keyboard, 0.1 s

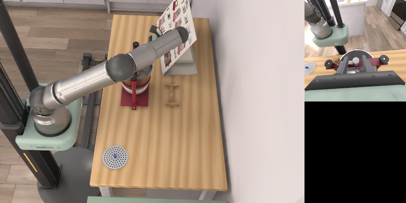R -39 1095 1017, -81 58 3, 3 0 100, 42. Base. Camera 1350, 2 82 57, 100 -3 0

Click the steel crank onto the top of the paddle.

> d4 r13 l3
